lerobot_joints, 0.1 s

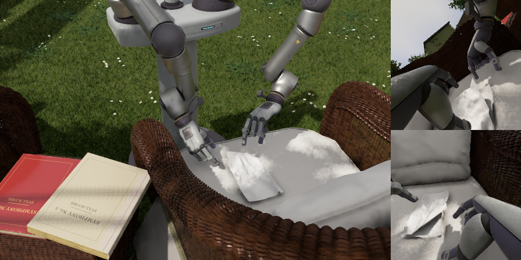R joints -3 105 104 1 -72 29, 422 -20 424, 16 59 -79, 94 -34 -7, 44, tips 16 6 137, 27 96 138, 5 36 99, -11 31 88. L joints 26 87 108 -63 -53 -45, 466 117 477, 36 -31 -88, -34 83 -44, 45, tips 17 -5 137, 27 -98 139, 6 -36 96, -11 -30 85. Camera 1296 -434 1307, -73 29 -62, 37 93 -1
{"right_j1.pos": -3.5, "right_j2.pos": 104.8, "right_j3.pos": 103.7, "right_j4.pos": 1.2, "right_j5.pos": -72.2, "right_j6.pos": 28.6, "right_grip.pos": 42, "right_thumb_x.pos": 16.1, "right_thumb_y.pos": 5.7, "right_thumb_z.pos": 136.8, "right_index_x.pos": 26.6, "right_index_y.pos": 96.2, "right_index_z.pos": 138.3, "right_middle_x.pos": 5.5, "right_middle_y.pos": 36.0, "right_middle_z.pos": 98.7, "right_ring_x.pos": -10.9, "right_ring_y.pos": 30.5, "right_ring_z.pos": 88.3, "left_j1.pos": 26.0, "left_j2.pos": 86.9, "left_j3.pos": 107.6, "left_j4.pos": -63.1, "left_j5.pos": -53.3, "left_j6.pos": -44.9, "left_grip.pos": 43, "left_thumb_x.pos": 16.8, "left_thumb_y.pos": -5.1, "left_thumb_z.pos": 137.1, "left_index_x.pos": 26.8, "left_index_y.pos": -98.3, "left_index_z.pos": 138.9, "left_middle_x.pos": 5.5, "left_middle_y.pos": -35.6, "left_middle_z.pos": 96.0, "left_ring_x.pos": -10.9, "left_ring_y.pos": -30.4, "left_ring_z.pos": 85.3}

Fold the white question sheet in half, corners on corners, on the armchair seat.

{"right_j1.pos": -3.5, "right_j2.pos": 104.8, "right_j3.pos": 103.6, "right_j4.pos": 1.2, "right_j5.pos": -72.2, "right_j6.pos": 28.6, "right_grip.pos": 42, "right_thumb_x.pos": 15.9, "right_thumb_y.pos": 5.4, "right_thumb_z.pos": 136.8, "right_index_x.pos": 26.5, "right_index_y.pos": 96.7, "right_index_z.pos": 138.2, "right_middle_x.pos": 5.5, "right_middle_y.pos": 36.0, "right_middle_z.pos": 98.9, "right_ring_x.pos": -10.8, "right_ring_y.pos": 30.6, "right_ring_z.pos": 88.4, "left_j1.pos": 27.6, "left_j2.pos": 86.9, "left_j3.pos": 107.4, "left_j4.pos": -68.9, "left_j5.pos": -51.5, "left_j6.pos": -51.1, "left_grip.pos": 43, "left_thumb_x.pos": 17.6, "left_thumb_y.pos": -4.6, "left_thumb_z.pos": 137.1, "left_index_x.pos": 26.6, "left_index_y.pos": -98.4, "left_index_z.pos": 138.9, "left_middle_x.pos": 5.5, "left_middle_y.pos": -35.3, "left_middle_z.pos": 96.7, "left_ring_x.pos": -10.9, "left_ring_y.pos": -30.4, "left_ring_z.pos": 85.1}
